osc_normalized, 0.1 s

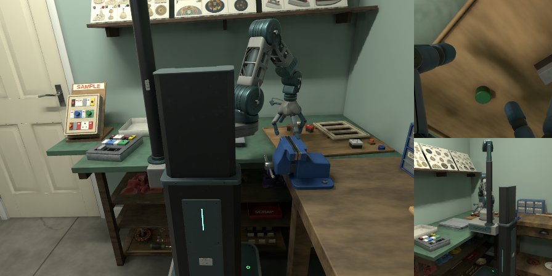R 349 -379 65, 0 0 -100, 13 -99 0, 90, tips 0 -54 157, 124 0 138, 0 54 157, -123 0 139. Base. Camera -894 -99 539, 92 10 -37, 8 -100 -6

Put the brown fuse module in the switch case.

[0.000, 0.000, -0.029, 0.000, 0.000, 0.000, -0.12, 0.000, 0.000, 0.000, 0.000, 0.000, 0.000, 0.000, 0.000, 0.000, 0.000, 0.000, 0.000, 0.000, 0.000, 0.000]
